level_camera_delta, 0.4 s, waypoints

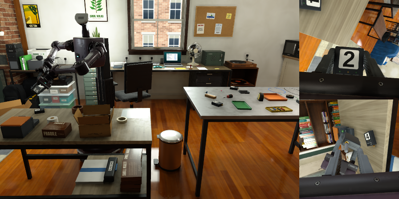R -985 478 1809, -1 44 -90, 0 90 44, 30. L -964 543 1679, -70 64 -33, -52 -77 -37, 54. Base. Camera 710, 0 34 94, 100 -1 0

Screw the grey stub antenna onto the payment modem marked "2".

R501498503500500500500 L598440398499481500490 B500500500
